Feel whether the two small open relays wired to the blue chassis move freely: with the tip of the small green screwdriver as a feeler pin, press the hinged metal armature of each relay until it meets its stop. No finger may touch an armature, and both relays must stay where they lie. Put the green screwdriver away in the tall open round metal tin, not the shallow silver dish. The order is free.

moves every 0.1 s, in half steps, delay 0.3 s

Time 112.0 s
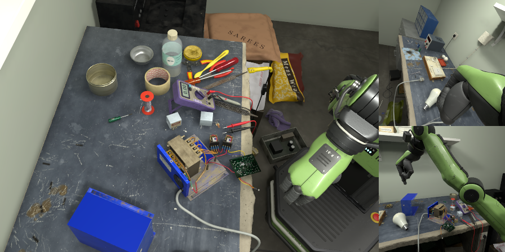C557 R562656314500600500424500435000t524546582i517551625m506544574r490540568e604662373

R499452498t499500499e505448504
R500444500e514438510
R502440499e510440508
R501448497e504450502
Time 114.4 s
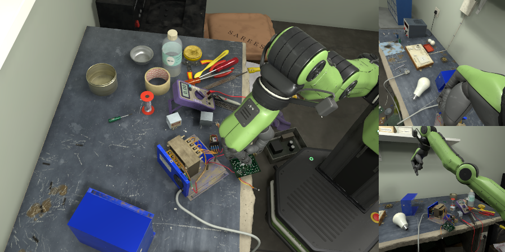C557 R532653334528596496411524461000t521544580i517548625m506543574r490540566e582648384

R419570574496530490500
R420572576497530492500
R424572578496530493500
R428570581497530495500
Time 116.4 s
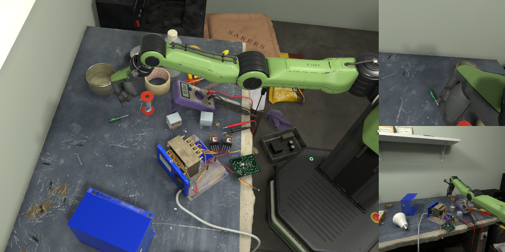C557 R461727419498594466418518554000t521544580i517548625m506543574r490540566e555695425

hold
R499498498501500502500
hold
hold
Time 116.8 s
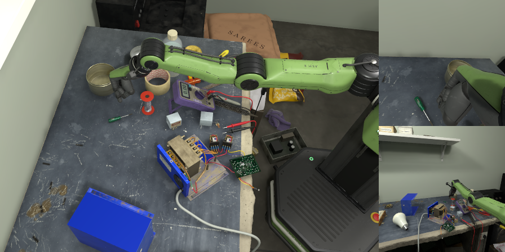C557 R458731424493594468420514558000t521544580i517548625m506543574r490540566e555697428

R499514491
R498528485497502499500
R497538480
R497536483497502499500
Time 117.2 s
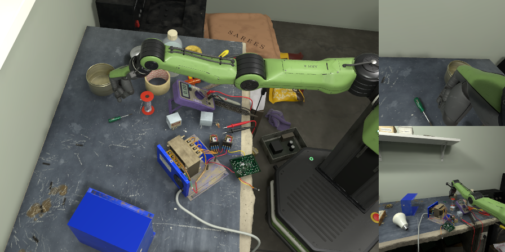C557 R458731424492595468420513558000t521544580i517548625m506543574r490540566e555698427

R498532489
R500526496
R502520499
R502514499500500500500e500504500
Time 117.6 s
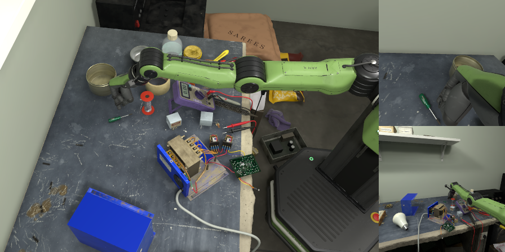C557 R458739420493594467421515559000t521544580i517548625m506543574r490540566e555699425

R500508500e500492500
R502510499501500497500e501490497
R506510494
R510510489500498493500i500502501
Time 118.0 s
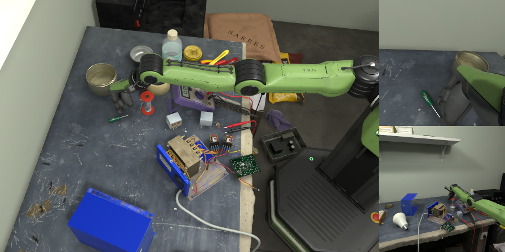C557 R458742420493594467421515559000t521544580i517547624m506543574r490540566e555700425

R513510483494500490500
R514512477490504487500
R512512474492500491500
R506510472496496493500i499503501
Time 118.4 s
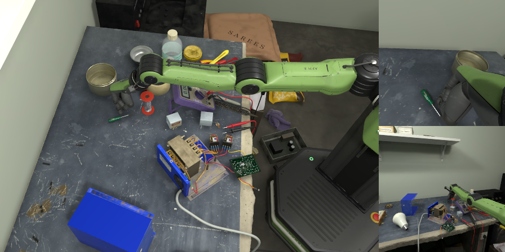C557 R459742418496594465421518559000t521544580i518547624m506543574r490540566e555698425

R503510470498496497500
R500510469500500500500i499504501
R495510470499502503500
R494510471500500504500i499505502
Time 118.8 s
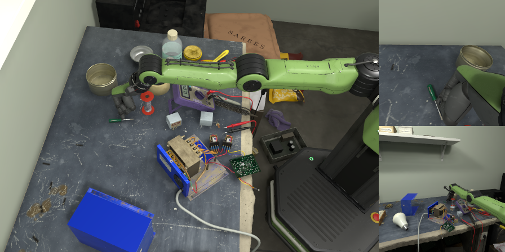C557 R461742413499592461422524557000t521544580i518546624m506543574r490540566e555694423

R492508472505492508500i499505502
R489508471509486511500i499506502
R486510474506488510500i499506502
R485510476502494511500i499507502
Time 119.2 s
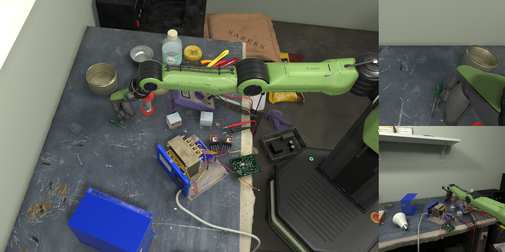C557 R460742408497592462421521558000t521544580i518546624m506543574r490540566e555698420

R483510480499498513500
R478510483499498513500i498508502
R478510490497500514500
R478510495500500514500
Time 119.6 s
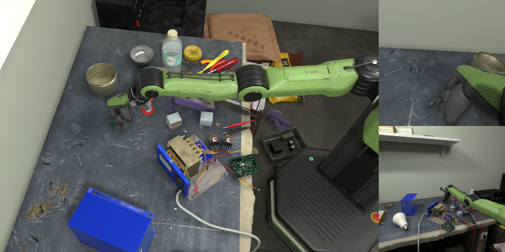C557 R457742404491593465416512553000t521544580i517546624m506543574r490540566e555701418

R480510498499500513500
R486510500499502510500
R493506500
R500498500i498509503
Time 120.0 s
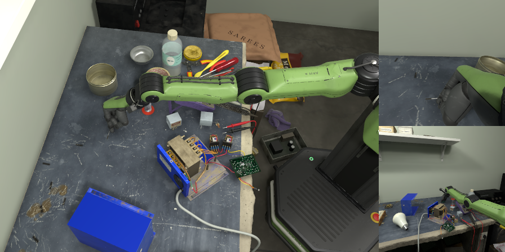C557 R452742402482591464415504552000t521544580i518546624m506543574r490540566e556703418

R503482501502500499500
R503464501i498508502
R503450501i500499500
R502452499498500501500i501495499
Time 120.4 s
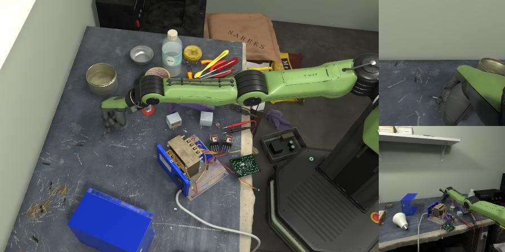C557 R451742402479591463415501553000t521544580i517550625m506543574r490540566e556705418

R500470500i501494498
Ri501496499
hold
hold
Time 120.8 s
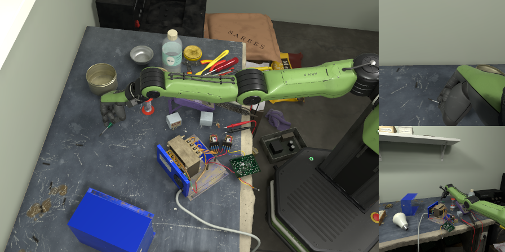C557 R451733402478590463415501553000t521544580i517551626m506543574r490540566e556703418

Rt499500502i499503501
Rt499498518i498517504
Rt496481538i497537503
Rt495458540i498548499
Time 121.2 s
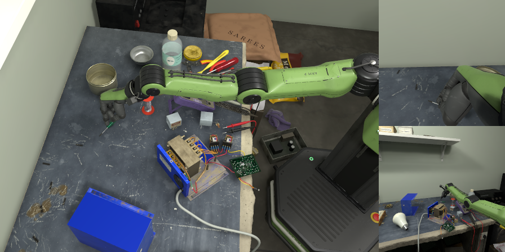C557 R451733402478590463415501553000t521544580i517548625m506543574r490540566e556703418

Rt496449523i500540496
hold
Rt499483497
Rt499493498
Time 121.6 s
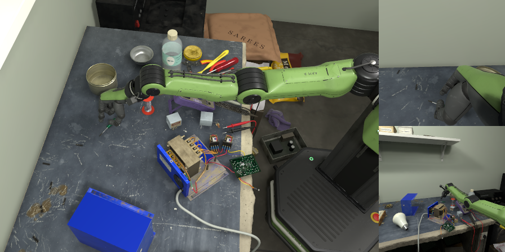C557 R451733402478590463415501553049t516506626i515596626m506543574r490540566e556703418

Ri500503499
hold
R499496503t500510502i499495501
R503486520503498498500t501512501i500488501
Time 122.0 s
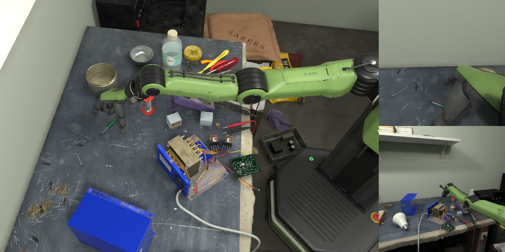C557 R451733402478590463415501553071t515488623i515604624m506543574r490540566e556703418

R504478537508496497500t500513501i500487501
R507474545510496496500t500510497i500489494
R508474542508496495500t500510491i500488486
R509476537507496496500t501512483i501489483
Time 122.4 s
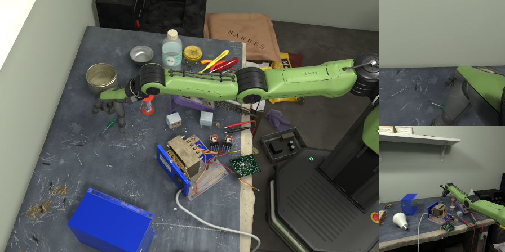C557 R452731405479591464415501552056t515498625i515595626m506543574r490540566e555701420

R506482529505498497500t500509486i501490489
R505492516t500511491i501490496
R501498506502500499500t500505499i500501500
Rt501507498i501493498m500500499r500500498
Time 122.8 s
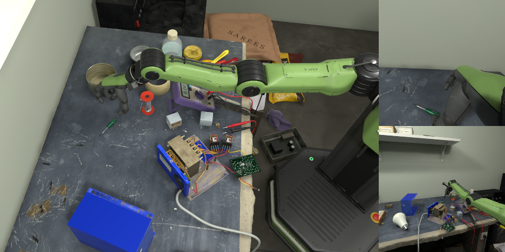C557 R453726414483594469413501550033t516513612i516578610m506543574r490540566e555698423

Rt501502499i501496499m500500501r500500499
Rt501502499m500500501
R502504499t500501500i500500501r500500501
R502512499i500498500e500514500
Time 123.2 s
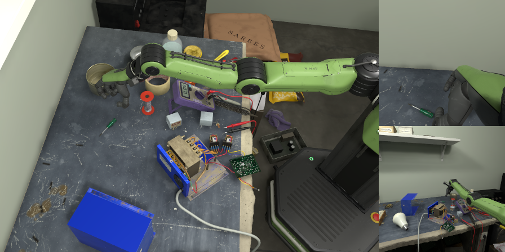C557 R453725415483594470413501550020t516522607i517571607m506543574r490540565e555698424

R500516500t500508498i501491497m500500497r500500498e500518500
R500510500t500501500i500499500m500500499r499500500e500514500
Ri499503501m500500501r500500501
hold
